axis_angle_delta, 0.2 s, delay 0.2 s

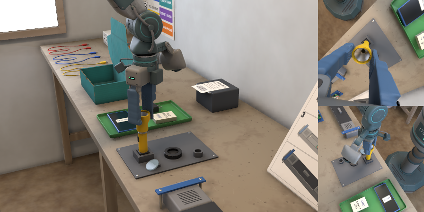R 584 -17 132, -1 0 -100, 85 53 -1, 44. Camera 209 -918 590, 38 83 -41, 90 -43 -2

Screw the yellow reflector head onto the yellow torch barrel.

position: 0.1 -2.0 -0.1; rotation: -0.01 0.00 -1.00 55.4; gripper: 3.9
